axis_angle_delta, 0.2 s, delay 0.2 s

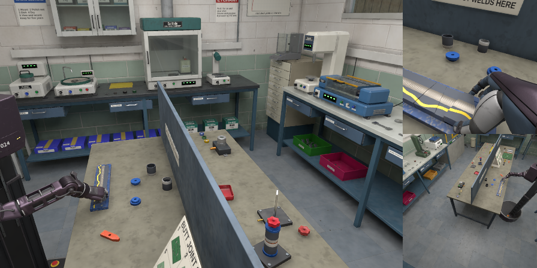R 396 119 32, -28 42 -86, 86 51 -3, 32, tips 13 9 104, 13 70 105, 5 38 53, -9 36 47, -18 35 42. Base. Camera 1141 -777 812, -25 88 -40, 96 27 -1

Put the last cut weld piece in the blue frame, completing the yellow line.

position: -0.1 -0.1 -0.4; rotation: 0.46 -0.89 0.00 2.2; gripper: 1.7; thumb: 0.2 2.1 -0.3; index: 0.1 -2.0 -0.3; middle: 0.0 0.0 0.0; ring: 0.0 -0.1 0.0; little: 0.0 0.0 0.0
base: 0.0 0.0 0.0
